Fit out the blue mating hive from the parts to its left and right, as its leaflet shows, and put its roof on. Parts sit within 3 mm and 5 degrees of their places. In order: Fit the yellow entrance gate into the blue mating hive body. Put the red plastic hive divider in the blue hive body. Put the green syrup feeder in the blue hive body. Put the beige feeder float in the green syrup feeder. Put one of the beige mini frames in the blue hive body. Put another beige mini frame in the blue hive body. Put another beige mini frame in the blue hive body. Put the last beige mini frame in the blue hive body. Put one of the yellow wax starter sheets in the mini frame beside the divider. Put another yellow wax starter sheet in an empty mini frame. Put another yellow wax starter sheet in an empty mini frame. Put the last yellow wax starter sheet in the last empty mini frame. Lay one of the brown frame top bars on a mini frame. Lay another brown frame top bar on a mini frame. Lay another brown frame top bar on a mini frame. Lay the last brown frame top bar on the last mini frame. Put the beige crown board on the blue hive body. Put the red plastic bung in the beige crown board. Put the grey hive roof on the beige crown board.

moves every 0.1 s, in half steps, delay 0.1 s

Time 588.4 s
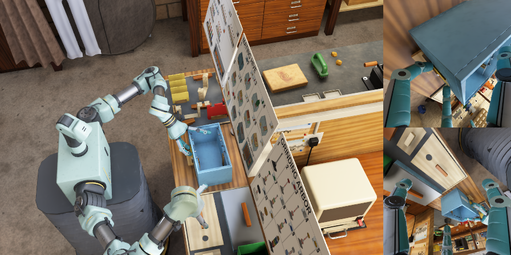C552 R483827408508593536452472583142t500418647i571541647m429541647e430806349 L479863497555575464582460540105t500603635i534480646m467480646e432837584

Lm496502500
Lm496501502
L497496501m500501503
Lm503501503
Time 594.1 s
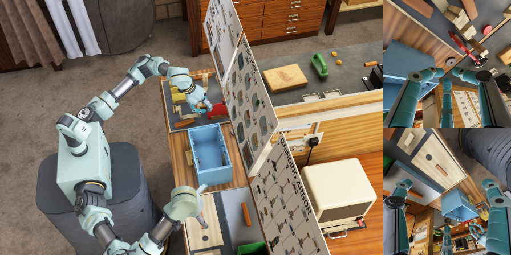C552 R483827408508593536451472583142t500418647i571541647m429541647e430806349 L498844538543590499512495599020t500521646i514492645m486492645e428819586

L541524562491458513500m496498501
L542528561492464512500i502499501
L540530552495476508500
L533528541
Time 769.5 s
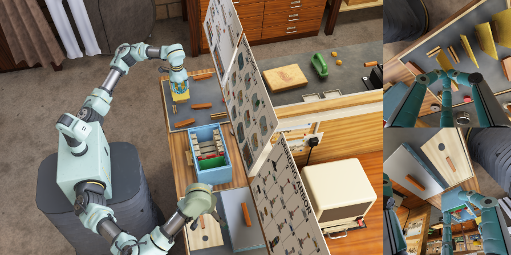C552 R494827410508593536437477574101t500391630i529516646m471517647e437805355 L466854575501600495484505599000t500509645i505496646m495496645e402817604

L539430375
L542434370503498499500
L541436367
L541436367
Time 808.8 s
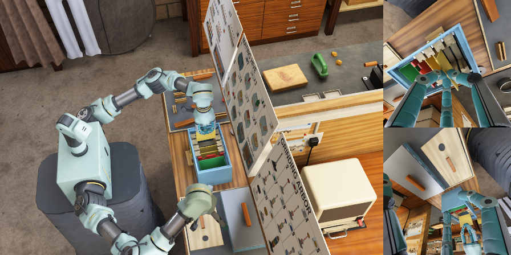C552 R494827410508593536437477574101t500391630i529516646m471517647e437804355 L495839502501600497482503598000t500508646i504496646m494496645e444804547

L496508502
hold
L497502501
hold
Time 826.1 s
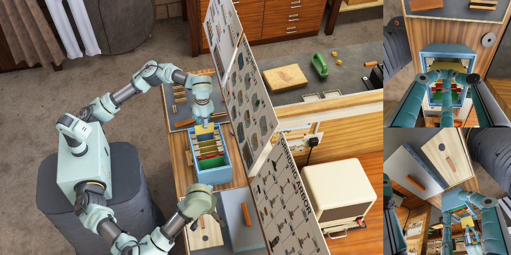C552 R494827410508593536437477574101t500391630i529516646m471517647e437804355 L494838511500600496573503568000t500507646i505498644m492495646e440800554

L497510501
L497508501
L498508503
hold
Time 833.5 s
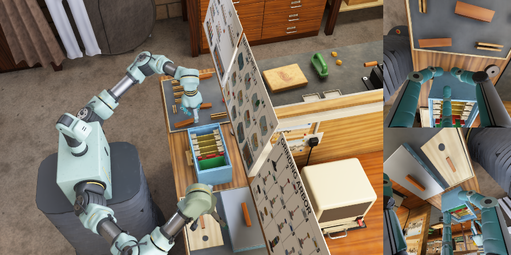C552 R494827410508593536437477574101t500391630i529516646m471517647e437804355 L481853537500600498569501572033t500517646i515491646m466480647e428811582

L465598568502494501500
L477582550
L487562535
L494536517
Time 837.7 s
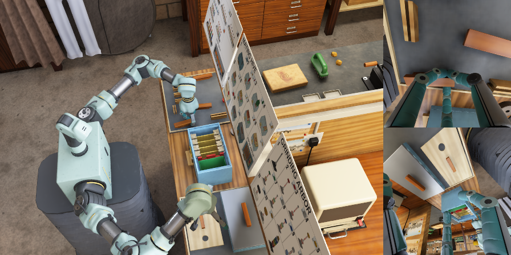C552 R494827410508593536437477574101t500391630i529516646m471517647e437804355 L476877550500600500567500575016t500508646i507496647m472483647e421827594

L515402462501502496500
L523382443501504496500
L529372430503506495500
L532372421502508494500
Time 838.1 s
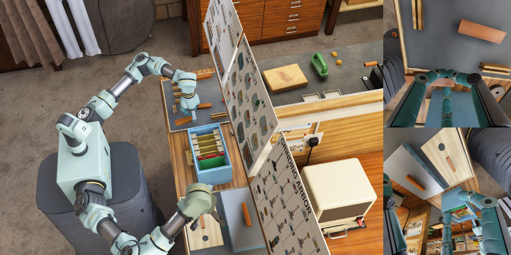C552 R494827410508593536437477574101t500391630i529516646m471517647e437804355 L479863545502600500567499574016t500508646i507496647m473483647e424820590

L537376414503508492500
L542388406503508492500
L548406397503508492500
L554432385501510491500
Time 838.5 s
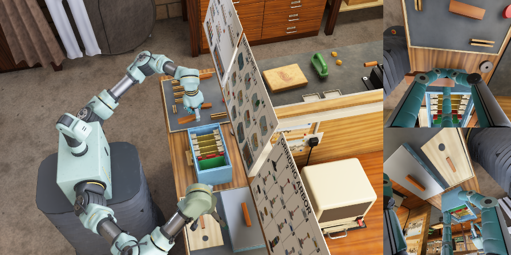C552 R494827410508593536437477574101t500391630i529516646m471517647e437804355 L485845532505600501570496571016t500508646i507496647m473483647e430807578

L560456375501510491500
L565478368501510491500
L568494366501508491500e558502359
L565508371503508492500e554514358
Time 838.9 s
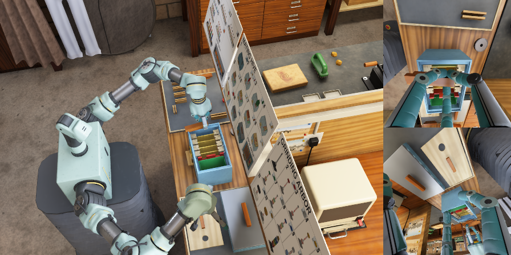C552 R494827410508593536437477574101t500391630i529516646m471517647e437804355 L495838513509600502574492567016t500508646i507496647m473483647e438800559

L561520380
L548526405
L533526431
L517518463499500497500
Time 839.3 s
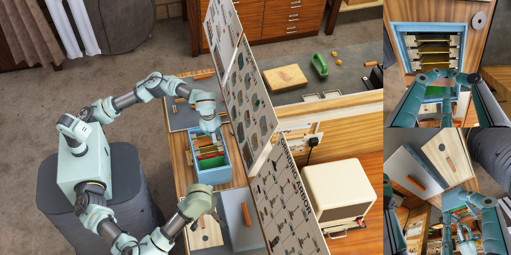C552 R494827410508593536437477574101t500391630i529516646m471517647e437804355 L504841494511599503575490565016t500508646i507496647m473483647e445802539

hold
L499502497
hold
hold
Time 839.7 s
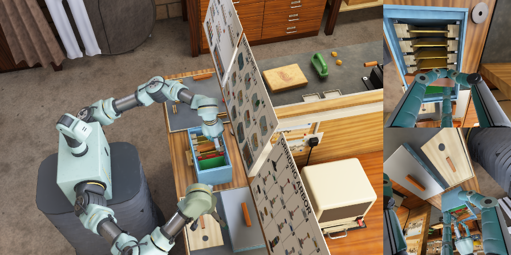C552 R494827410508593536437477574101t500391630i529516646m471517647e437804355 L506843491512599502575490565016t500508646i507496647m473483647e446803534

L497498501
hold
hold
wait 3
L495498504
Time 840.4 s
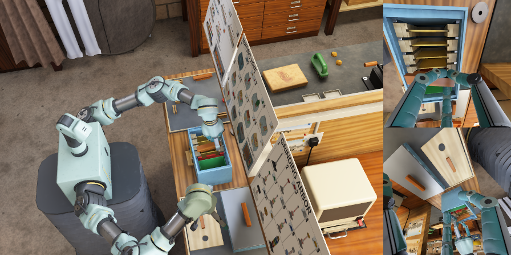C552 R494827410508593536437477574101t500391630i529516646m471517647e437804355 L506843491512599502575489565016t500508646i507496647m473483647e447803533

hold
hold
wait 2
L498500503494498501500
L497502505492498502500
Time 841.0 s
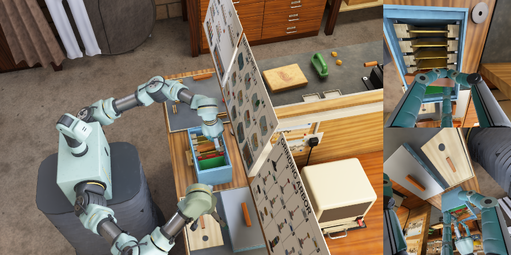C552 R494827410508593536437477574101t500391630i529516646m471517647e437804355 L506843491512599502575489565016t500508646i507496647m473483647e447803534

L499504509487496506500
L499508509484494506500
L500516507
L498524503491496503500
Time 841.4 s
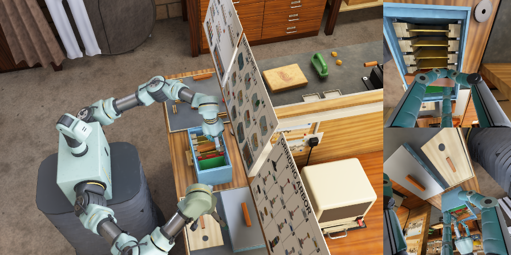C552 R494827410508593536437477574101t500391630i529516646m471517647e437804355 L506844492510599497574494567016t500508646i507496647m473483647e447805536

L496522502
hold
hold
hold
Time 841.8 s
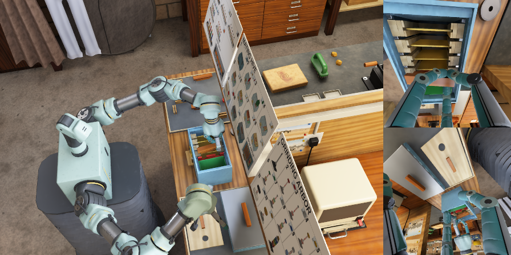C552 R494827410508593536437477574101t500391630i529516646m471517647e437804355 L506848492508599494573498568016t500508646i507496647m473483647e448808538

hold
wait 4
L497498501503502499500
L497500501
L497502501
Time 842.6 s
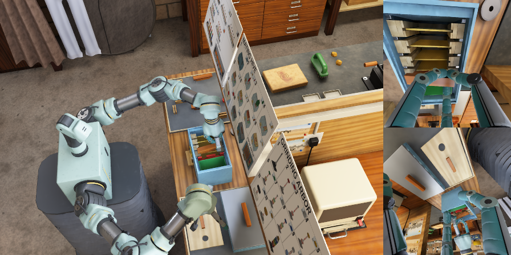C552 R494827410508593536437477574101t500391630i529516646m471517647e437804355 L506848492508599494573498568016t500508646i507496647m473483647e448808538

L497506501
L496510502
L496512502
L497510505
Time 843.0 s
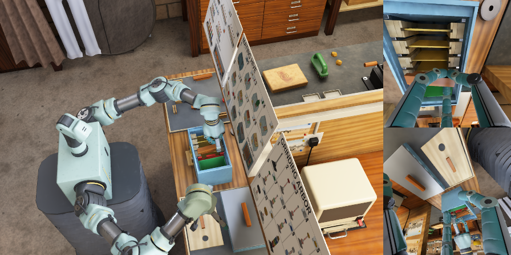C552 R494827410508593536437477574101t500391630i529516646m471517647e437804355 L506849492508600495574497567016t500508646i507496647m473483647e448809538

hold
L497502501
L497500498
hold
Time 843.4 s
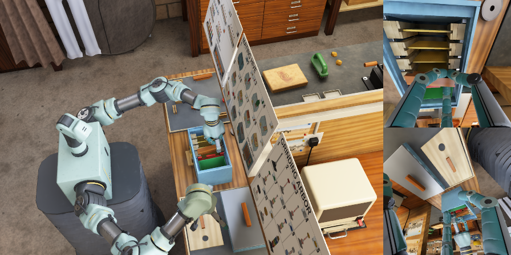C552 R494827410508593536437477574101t500391630i529516646m471517647e437804355 L507850492509599495574497567016t500508646i507496647m473483647e448810539

L497500498
L496502502
hold
L494502506
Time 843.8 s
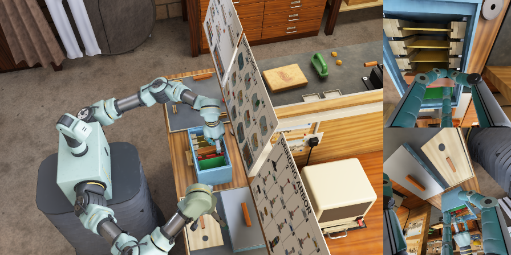C552 R494827410508593536437477574101t500391630i529516646m471517647e437804355 L506851492508600495574497567016t500508646i507496647m473483647e448810538

L492500505500498500500
hold
L493498503
L493498503500498500500
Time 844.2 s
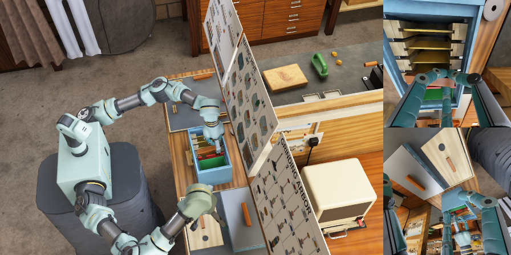C552 R494827410508593536437477574101t500391630i529516646m471517647e437804355 L506851492508600495573497568016t500508646i507496647m473483647e448810539

hold
hold
hold
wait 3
Lt500510499i507496500m492495500
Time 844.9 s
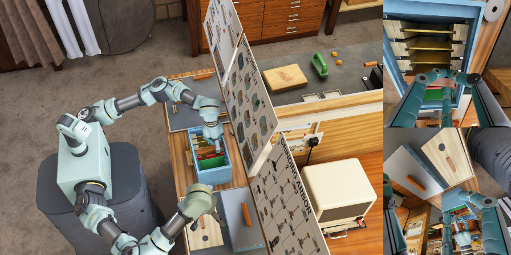C552 R494827410508593536437477574101t500391630i529516646m471517647e437804355 L506851492508600495573497569016t500508646i507496647m473483647e448810540

Lt500509498m489494500
Lt500509498i507496500m489494500
Lt500506500i507496500m494497499
Lt500502502i503498500m500501499
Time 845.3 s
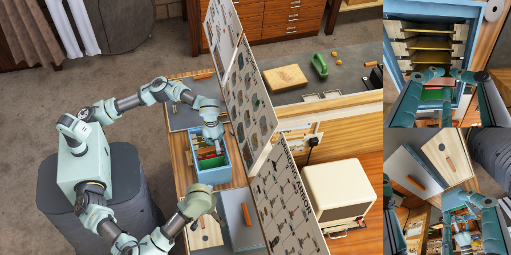C552 R494827410508593536437477574101t500391630i529516646m471517647e437804355 L506851492508600495573497569034t500517644i513493646m463478647e448810540

Li501499500m503502499
Lt500499502m503502500
Lt500499501
hold
hold
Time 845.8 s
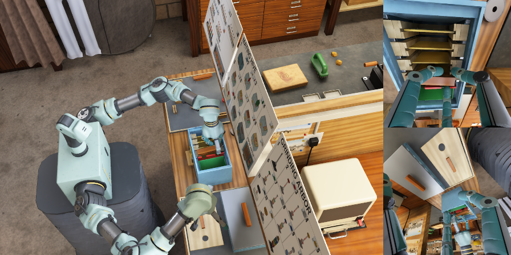C552 R494827410508593536437477574101t500391630i529516646m471517647e437804355 L506851492508600495573497569034t500517646i515492646m466480647e448810539

hold
L498498499
L498498496
hold
L496498495
L496496495
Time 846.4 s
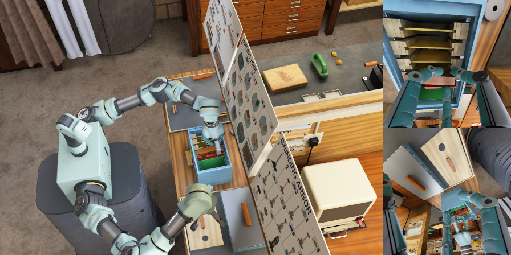C552 R494827410508593536437477574101t500391630i529516646m471517647e437804355 L506851491508600495573497568034t500517646i515492646m466480647e448810539

L496496495
hold
hold
L498498503
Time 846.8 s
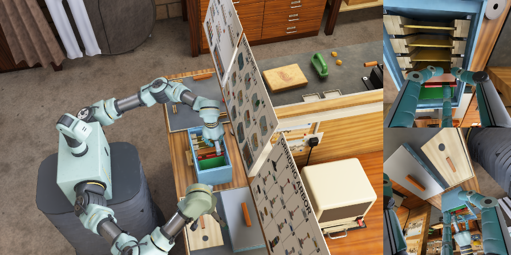C552 R494827410508593536437477574101t500391630i529516646m471517647e437804355 L506851491508600495573497568034t500517646i515492646m466480647e449810538

L497498508
L496498509
L497498512
L496498509
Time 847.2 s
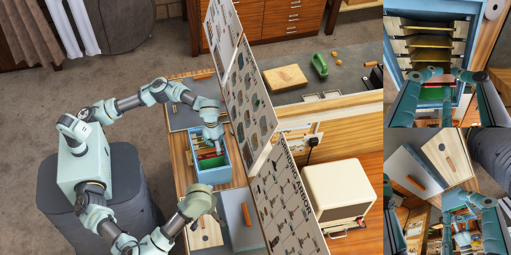C552 R494827410508593536437477574101t500391630i529516646m471517647e437804355 L506851491508600495573497568034t500517646i515492646m466480647e448810538

hold
hold
L496498502
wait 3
L496482502
L495468504
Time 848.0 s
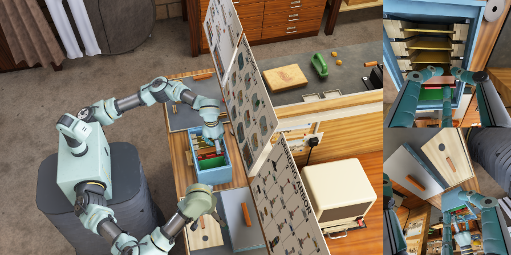C552 R494827410508593536437477574101t500391630i529516646m471517647e437804355 L506851492508600495573497569034t500517646i515492646m466480647e448810539

L493452510
L489448521
L480454549
L471466581
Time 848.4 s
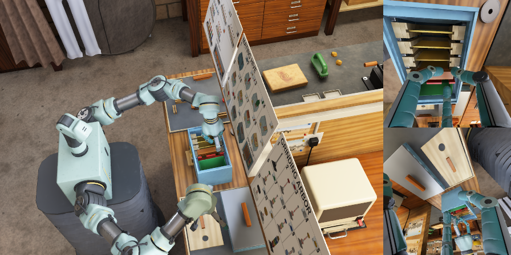C552 R494827410508593536437477574101t500391630i529516646m471517647e437804355 L505846493508600495573497568034t500517646i515492646m466480647e447807539

L461480611502504501500
L455492631
L452502640502508504500
L451510642504508505500
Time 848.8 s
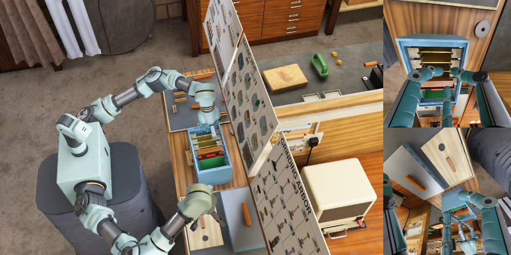C552 R494827410508593536437477574101t500391630i529516646m471517647e437804355 L501842507508600495574497568034t500517646i515492646m466480647e443804552

L452522640504510505500e453520608
L453532639504510505500e452526603
L454544637503510507500e450534599
L455554635503512507500e450536592
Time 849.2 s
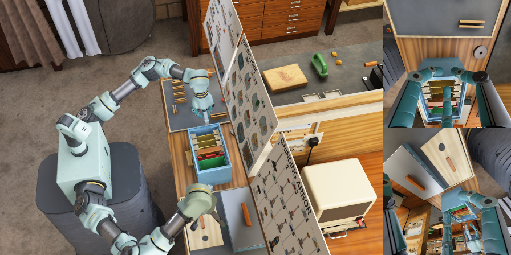C552 R494827410508593536437477574101t500391630i529516646m471517647e437804355 L494845528506600497577497564034t500517646i515492646m466480647e435806569

L457560632503512507500e450540584
L458566630504510505500
L462570628504510505500
L463572626504508505500
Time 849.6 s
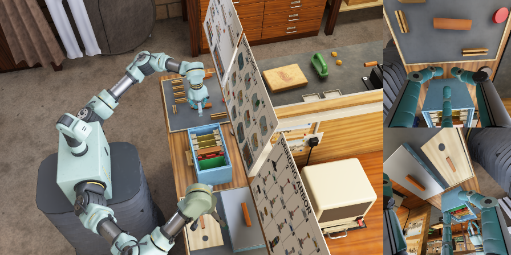C552 R494827410508593536437477574101t500391630i529516646m471517647e437805355 L488854548503600498581499559034t500517646i515492646m466480647e427812584

L464574617
L467574605502504504500
L474566581
L483552556
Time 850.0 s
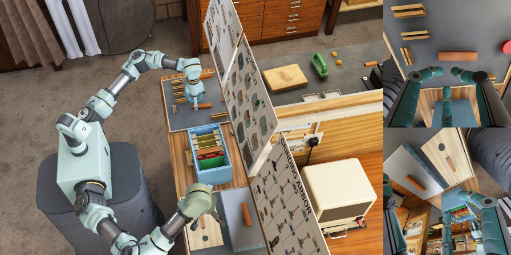C552 R494827410508593536437477574101t500391630i529516646m471517647e437805355 L483865567501600499583500556034t500517646i515492646m466480647e418818594

L489534531
hold
hold
hold
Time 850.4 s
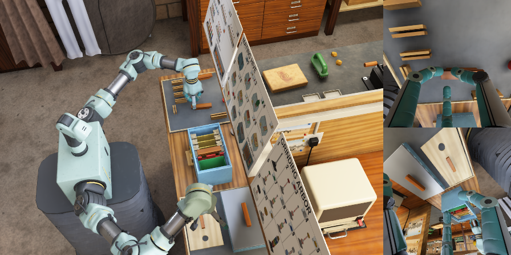C552 R494827410508593536437477574101t500391630i529516646m471517647e437805355 L481872574500600500583500556034t500517646i515492646m466480647e415822598

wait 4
L498496499
L499496497
hold
hold
hold
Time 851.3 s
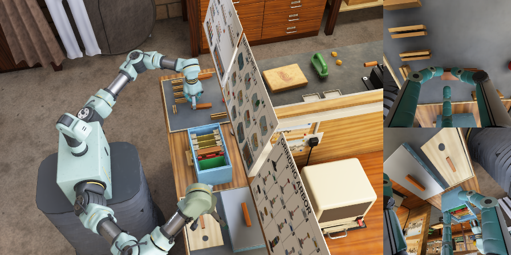C552 R494827410508593536437477574101t500391630i529516646m471517647e437804355 L481872574500600500583500556034t500517646i515492646m466480647e415822598

L498498499
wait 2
L497508501
L498518503
L497526505499500497500
L498528503
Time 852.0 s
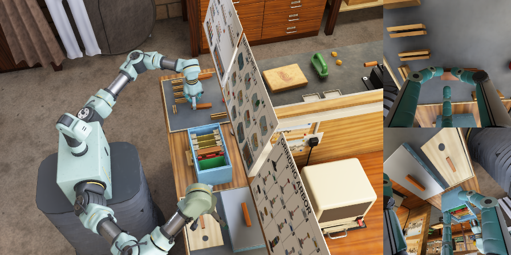C552 R494827410508593536437477574101t500391630i529516646m471517647e437804355 L481873574500600500583500556034t500517646i515492646m466480647e415823598

L496522502
hold
L497502501500500500500
hold
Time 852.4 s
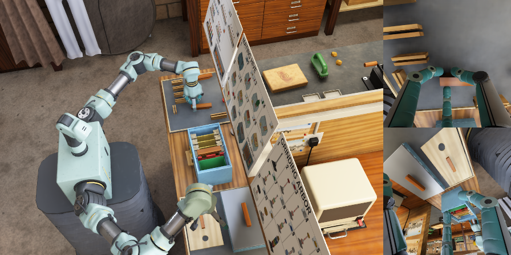C552 R494827410508593536437477574101t500391630i529516646m471517647e437804355 L481877574501600500583499556034t500517646i515492646m466480647e415825599

hold
hold
Lt500491500i493504500m508505500
hold
Lt500492500i493504500
